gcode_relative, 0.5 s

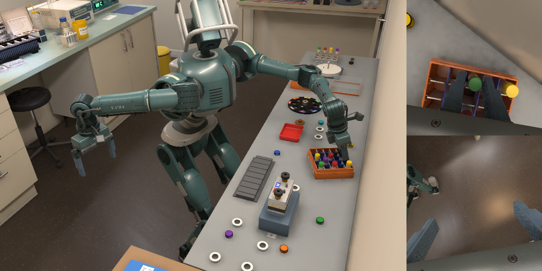R 57 -590 192, 0 0 -100, 0 -100 0, 110. L 610 99 60, 24 20 -95, 64 -76 0, 25. Base. Camera 969 -1079 915, -56 62 -55, 76 65 -5

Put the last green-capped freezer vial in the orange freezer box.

T2 G91 G1 X-0.1 Y0.1 Z8.2 A0.0 B0.0 C0.0 S25.0
